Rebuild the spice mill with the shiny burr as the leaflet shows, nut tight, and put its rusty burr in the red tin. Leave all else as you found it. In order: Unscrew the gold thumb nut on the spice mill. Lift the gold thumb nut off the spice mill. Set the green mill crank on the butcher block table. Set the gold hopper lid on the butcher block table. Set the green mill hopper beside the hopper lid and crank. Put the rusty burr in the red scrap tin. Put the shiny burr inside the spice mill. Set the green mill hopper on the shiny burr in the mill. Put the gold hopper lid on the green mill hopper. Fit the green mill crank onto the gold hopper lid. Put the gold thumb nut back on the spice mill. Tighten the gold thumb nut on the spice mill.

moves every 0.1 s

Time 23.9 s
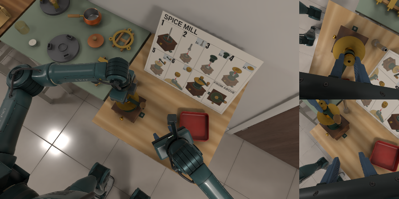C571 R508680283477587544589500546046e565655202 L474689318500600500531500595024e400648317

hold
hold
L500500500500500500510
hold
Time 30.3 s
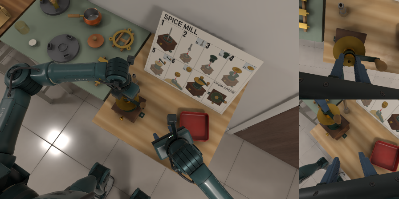C571 R508680283477587544589500546046e565655202 L474689318500600500584500446025e400647317

L501500500500444500500e500500500
L500500500500444500500
L500500500500444499500
L500500500500443500500
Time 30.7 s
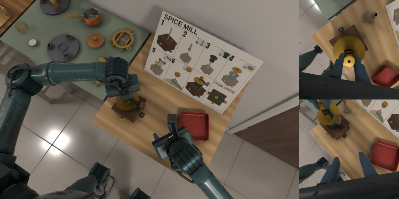C571 R508680283477587544589500546046e565656202 L474689318500600500597500525025e400647317

L500500500499443500500
L500500500500444499500
L500500500500447500500
L500500500500466500500
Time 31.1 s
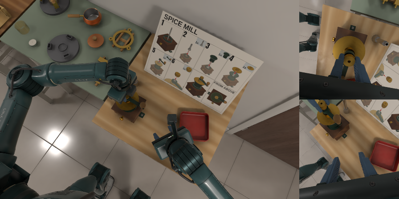C571 R508680283477587544589500546046e565656202 L474689318500600500548500588025e400649317

hold
hold
L500500500500500500500
L500500500500500500510
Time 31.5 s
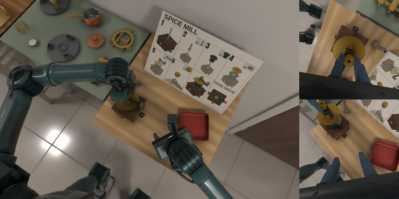C571 R508680283477587544589500546046e565656202 L474689318500600500529500596025e400649317

hold
hold
hold
L500500500500504500500
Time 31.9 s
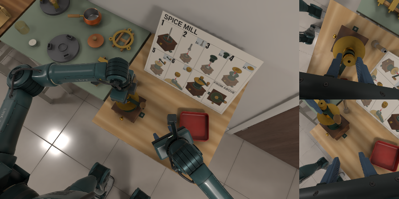C571 R508680283477587544589500546046e565656202 L474689318500600500529500596035e400649317

L500500500500523500500
L500500500500543500500
L500500500500554500500
L500500501500556500500
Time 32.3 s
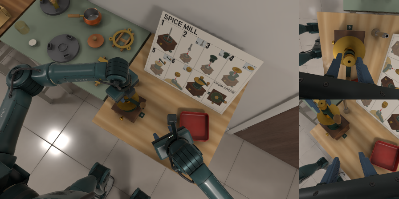C571 R508680283477587544589500546046e565656202 L474689317500600500573500568035e400648317

L500499501500556500500
L500499500500557500500
L500500499500557500500
L500501500500556500500
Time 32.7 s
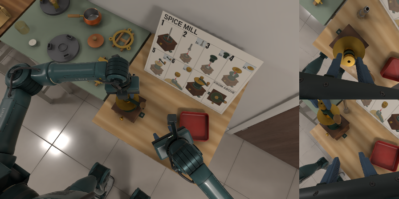C571 R508680283477587544589500546046e565656202 L474689318500600499600500492035e400647317

L500500500501556499500
L500500500501556499500
L500500500500557500500
L500500500500557500500
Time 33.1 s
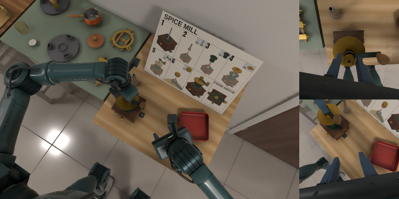C571 R508680283477587544589500546046e565656202 L474689318500600500561500421035e399646317

L500500500500557500500
L500500500501556500500
L500500500501556500500
L500500500500556500500
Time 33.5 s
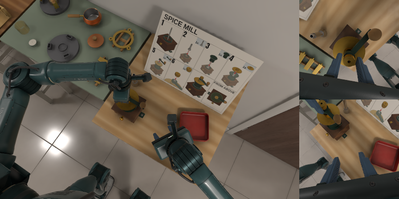C571 R508680283477587544589500546046e565656202 L474689318500600500483500401035e399646317

L500500500500556500500
L500500500500557500500
L500500500500557500500
L500500500500556500500
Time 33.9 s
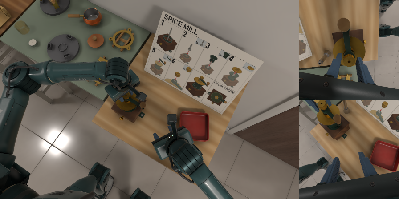C571 R508680283477587544589500546046e565656202 L474689318500600500422500437035e399645317

L500500500500556500500
L500500500501556500500
L500500500501556500500
L500500500500557500500
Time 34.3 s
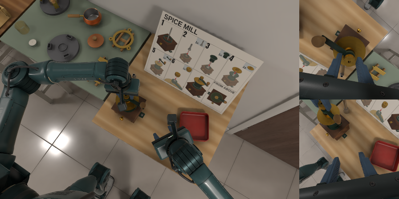C571 R508680283477587544589500546046e565656202 L474689318500600500403500525035e399644317

L500500500500557500500
L500500500500556500500
L500500500501556500500
L500500500501553500500
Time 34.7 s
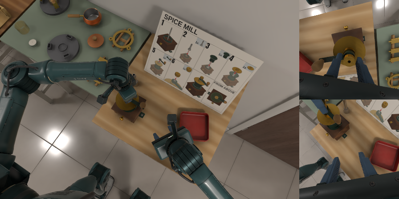C571 R508680283477587544589500546046e565656202 L474689318500600499444501583035e399644317

L500500500500534500500
hold
hold
L500500500500500500481
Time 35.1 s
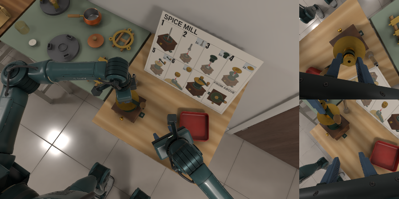C571 R508680283477587544589500546046e565656202 L474689318500600499481501598035e399644317

hold
hold
hold
L500500500500496500500
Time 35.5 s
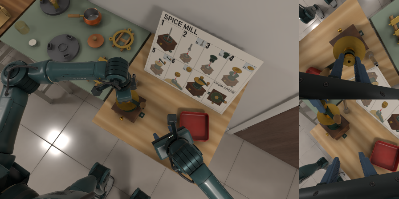C571 R508680283477587544589500546046e565656202 L474689318500600499481501598025e399644317

L500500500500477500500
L500500500500456500500
L500500500500446500500
L500500500500444500500
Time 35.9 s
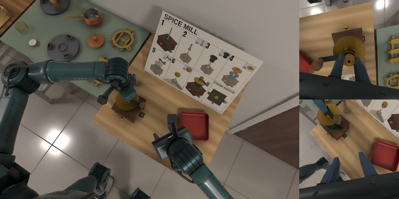C571 R508680283477587544589500546046e565656202 L474689318500600500434500575025e399644317

L500500500499443500500
L500500500499443500500
L500500500500444500500e501498500
L500500500500444500500
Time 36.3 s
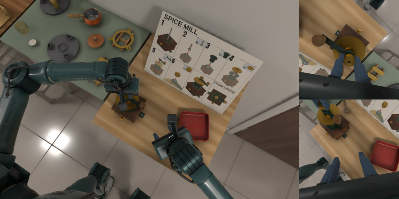C571 R508680283477587544589500546046e565655202 L474689318500600500400500502025e399644317

L500500500499443500500
L500500500499443500500
L501500500500444500500
L501500500500444500500
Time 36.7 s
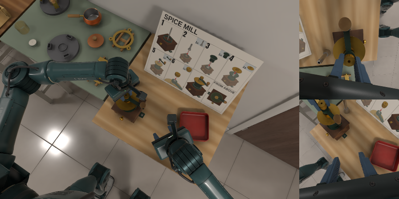C571 R508680283477587544589500546046e565655202 L474689318500600500424500435025e399645317

L501499500500443500500
L501499500500443500500
L501499500500444499500
L501499500500444499500
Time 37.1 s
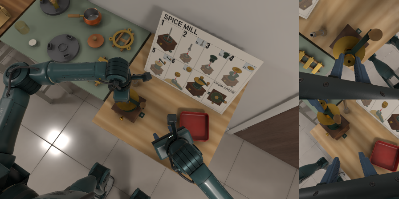C571 R508680283477587544589500546046e565655202 L474689318500600500506500400025e399646317

L501499500500443500500
L501499500500443500500
L501499500500444499500e500500500
L501499500500444499500
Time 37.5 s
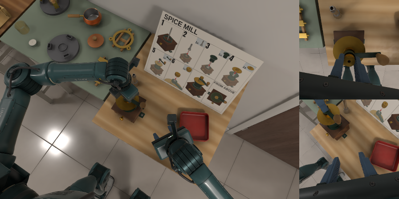C571 R508680283477587544589500546046e565655202 L474689318500600500571500429025e400646317

L501499500499443500500
L501499500499443500500
L501499500500444499500
L500499500500444499500
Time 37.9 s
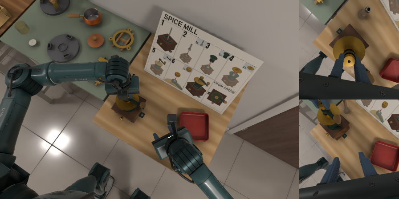C571 R508680283477587544589500546046e564655202 L474689318500600500599500515025e400647317

L500499500500444500500
L500499500500443500500e501500500
L500499500500443500500
L500499500500447500500
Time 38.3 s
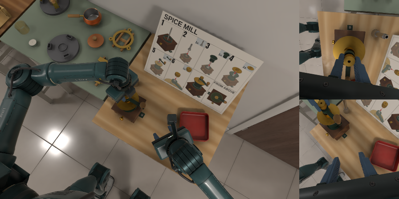C571 R508680283477587544589500546046e565655202 L474689318500600500556500583025e400648317

L500499500500467500500
L500499500500487500500
hold
hold
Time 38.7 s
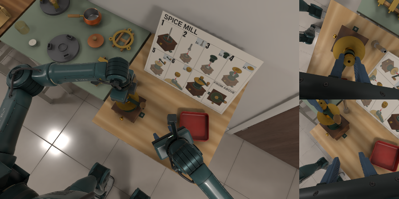C571 R508680283477587544589500546046e565655202 L474689318500600500529500596025e400648317

hold
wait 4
L500498500500500500510
hold
hold
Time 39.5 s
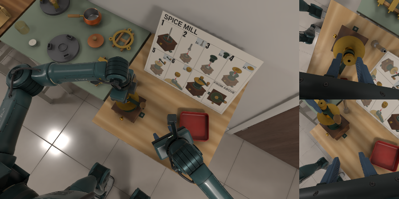C571 R508680283477587545589500546046e565655202 L474688318500600500529500596035e400648317

hold
L500501500500513500500
L500501500500535500500
L499500500500550500500
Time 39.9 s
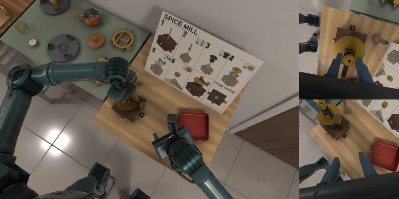C571 R508680283477587544589500546046e565655202 L474688318500600500550500587035e400648317

L500500500500555500500
L500500500500557500500
L500500500500557500500
L500500500500556499500
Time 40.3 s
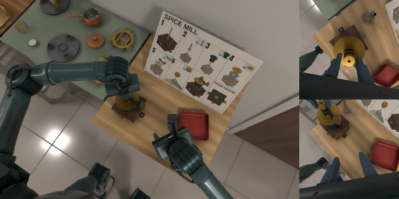C571 R508680283477587544589500546046e565655202 L474688318500600500597500522035e400647317

L500500500500556499500
L500500500501557500500
L500500500501557500500
L500500500500556500500
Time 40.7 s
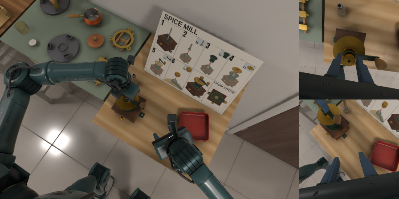C571 R508680283477587544589500546046e565655202 L474689318500600500576500435035e400646317

L500500500500556500500
L500500500501557500500
L500500500501557500500
L500500501500556500500
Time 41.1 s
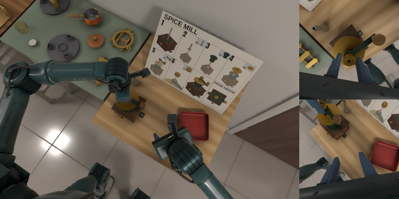C571 R508680283477587544589500546046e565655202 L474688318500600500514500401035e399645317

L500500500500556500500
L500500500500557500500
L500500500500557500500
L500500500500556500500
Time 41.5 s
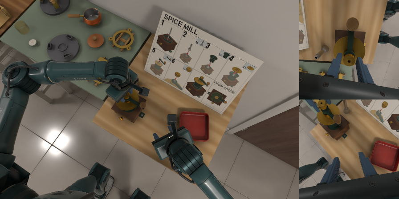C571 R508680283477587544589500546046e565655202 L474689318500600500429500430035e399645317

L500500500500556500500
L500500500500556500500
L500500500500557500500
L500500500501557500500
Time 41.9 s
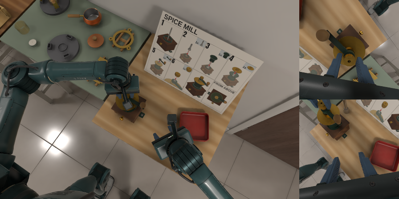C571 R508680283477587544589500546046e565655202 L474689318500600499400500505035e399644317

L500500500501556500500
L500500500500556500500
L500500500500557500500
L500500500500557500500
